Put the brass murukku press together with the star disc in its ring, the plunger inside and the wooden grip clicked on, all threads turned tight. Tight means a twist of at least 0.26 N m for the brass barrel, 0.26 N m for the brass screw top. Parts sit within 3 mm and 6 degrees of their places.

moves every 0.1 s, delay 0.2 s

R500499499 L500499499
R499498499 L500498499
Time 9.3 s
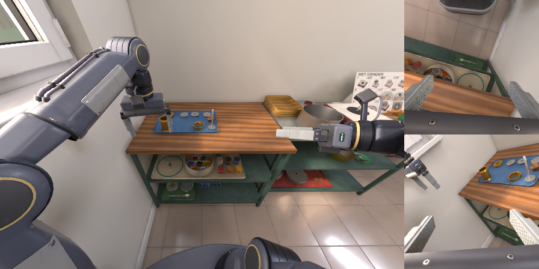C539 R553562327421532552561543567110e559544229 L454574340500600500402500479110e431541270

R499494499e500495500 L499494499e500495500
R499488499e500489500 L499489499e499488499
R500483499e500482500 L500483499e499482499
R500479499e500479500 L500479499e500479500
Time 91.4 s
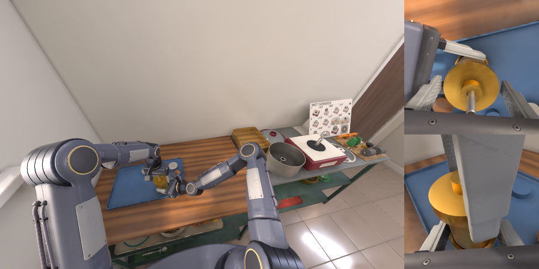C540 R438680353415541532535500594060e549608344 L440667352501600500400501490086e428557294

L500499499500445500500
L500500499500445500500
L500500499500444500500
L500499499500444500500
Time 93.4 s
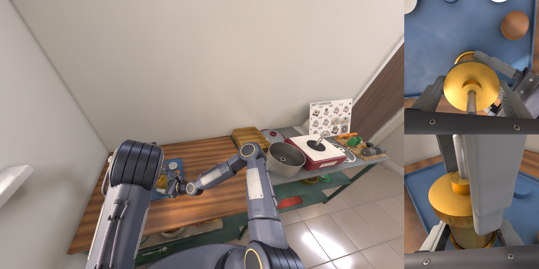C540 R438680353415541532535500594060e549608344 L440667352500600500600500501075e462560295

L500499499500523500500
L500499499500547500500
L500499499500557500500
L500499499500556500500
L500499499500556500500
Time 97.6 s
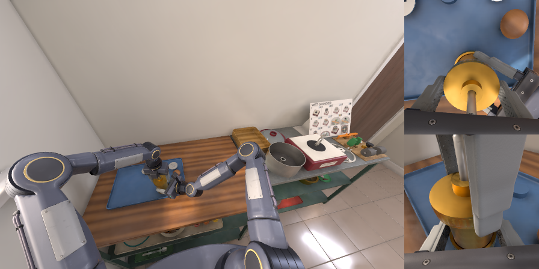C540 R438680353416541535538500592060e548607344 L440668352500600500600500498075e402570295

hold
hold
hold
R501499499500499500512 L501498499500501500513
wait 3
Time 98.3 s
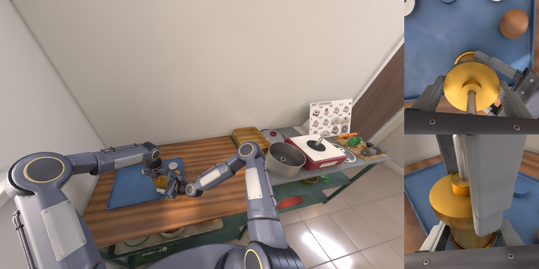C540 R438680353416541535538500592060e548607344 L440668352500600500600500498075e402570295

R500499499
L500500499
hold
R505497497500498500500 L500494499
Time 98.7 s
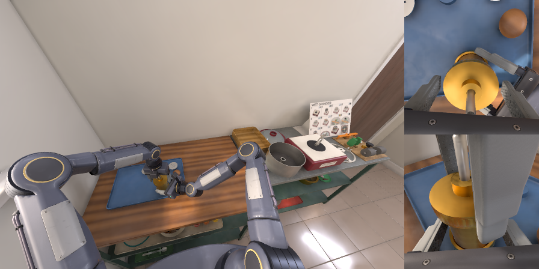C540 R438680353416541534538500593072e548607344 L440668352500600500600500497088e402570295

R512494495500497500500 L500483499
R519490493 L497474500503499501500
R523488490 L492469501507499501500
R524488490 L486468503511499501500
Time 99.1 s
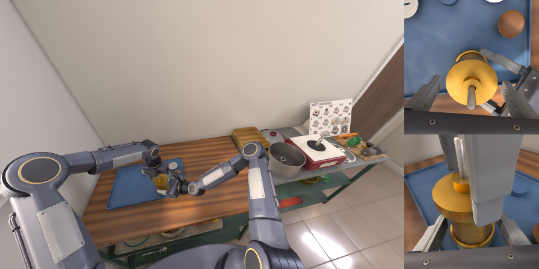C540 R442678352415541532535500594072e553605343 L439662352500600502600500498088e402567292

R524488491500500499488 L480470505515498502500
R523485495499500498500 L475474506518497503500
R521481500498500496500 L470478506519497505500
R517479510497499491500 L466486506518497506500
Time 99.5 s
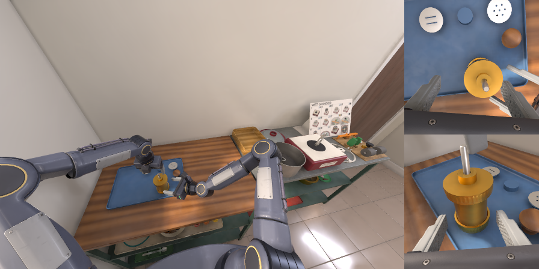C540 R454671348416544532536500593066e563598339 L429648355495596526600504502088e400558279

R513477521496499487500 L463492507518497507500
R511482531495500484500 L461496507518496508500
R511494536494501484500 L462497505516496509500
R511507535494501485500 L468497504513497509500
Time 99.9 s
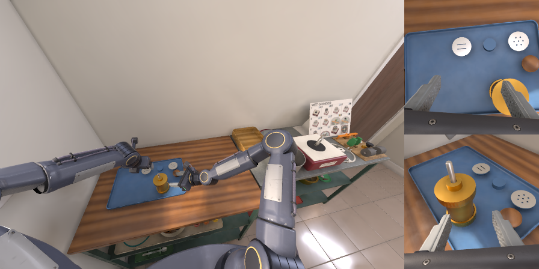C540 R459664357424559528535500594060e561577331 L415645358485587547599512508088e401552268

R510518529494500486500 L477497503510498507500
R508521522496500487500 L486497502507499504500
R506517515497500491500 L494498500503499502500
R504510508499500495500
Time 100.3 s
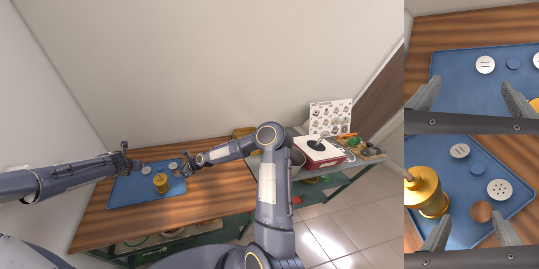C540 R463670370438575523535500594060e549571329 L405644360476577559597520514088e402550266

hold
hold
R500500499
R496506501500500499500
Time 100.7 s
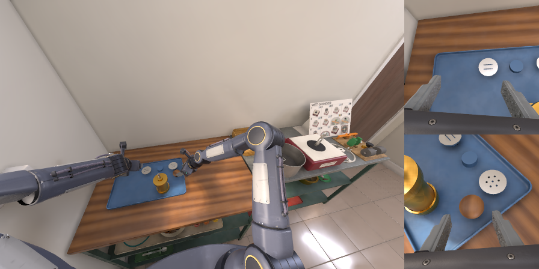C540 R464673372441578522535500594060e546572330 L404644360475576559597521514088e403550266

R491512503
R488516504
R488517505
R489515504
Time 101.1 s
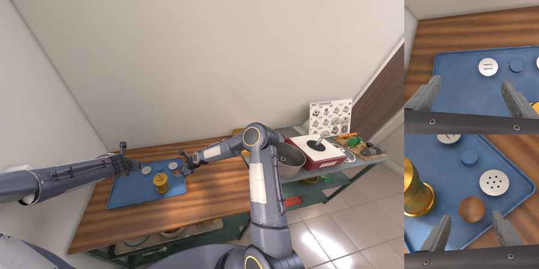C540 R460677373442578522535500594060e542575332 L405644360475576559597521514088e403550266

R491513503
R493509502
R494507501
hold
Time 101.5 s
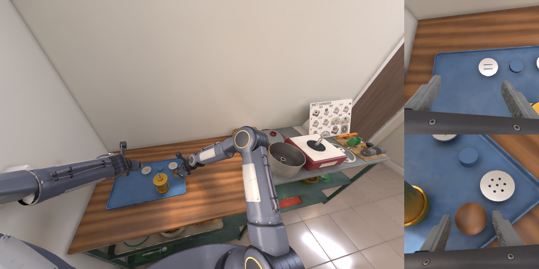C540 R456683375442579522535500594060e537580335 L405644360475576559597521514088e403550266

hold
hold
R501500500500500500474
R500500500
hold
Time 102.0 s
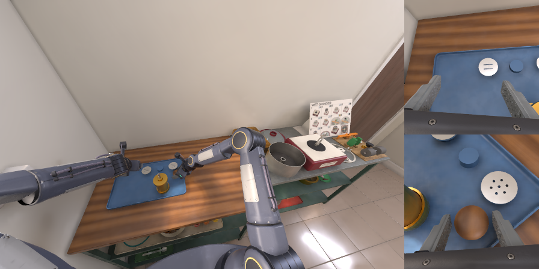C540 R455684375442578522535500594060e536581336 L405644360475576559597521514088e403550266

hold
hold
hold
hold
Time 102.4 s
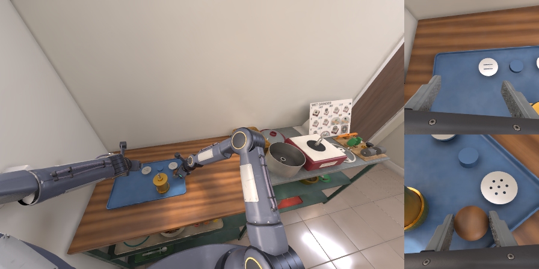C540 R455684375442579522535500594046e536581336 L405644360475576559597521514088e403550266

hold
R501489499
R500477498
R498466495500499500500e504479488
R496458492500498500500
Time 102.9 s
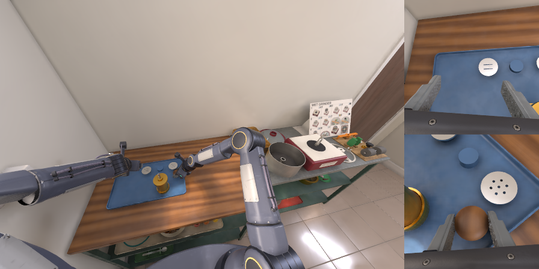C540 R455682375442578522535500594046e536578334 L405644360475576559597521514088e403550266

R494450491500497500500
R493446490500497500500
R493447489499497500500
R494454490500497500500
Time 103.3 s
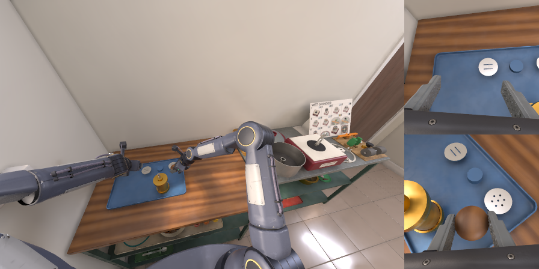C540 R453663372441578520532500595046e538565325 L405644360475576559597521514088e403550266

R496465493500498500500
R498477496500499500500e505494494
R499488498e504499499
Re501500501
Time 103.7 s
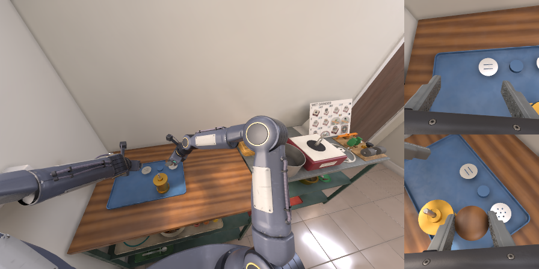C540 R451645369441579518529500596046e540558318 L405644360475576559597521514088e403550266

hold
hold
R496500493500499501500
R491500486
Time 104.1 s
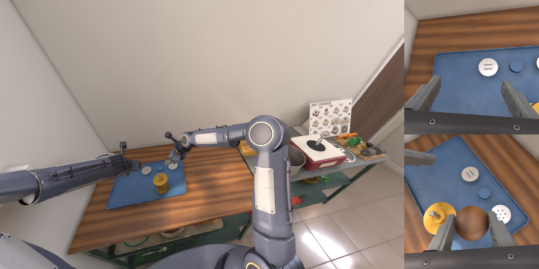C540 R450644369441579518529500596046e540558318 L404644360475576559597521514088e403550266

R488500482
R487500480
R486500479
R486500480
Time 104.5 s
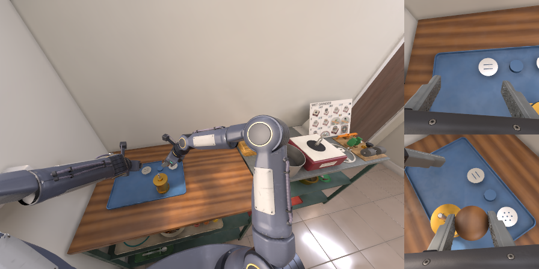C540 R446644363440578517528500596046e537556316 L405644360475576559597521514088e403550266

R486501481
R488501482
R492503487
R497505494
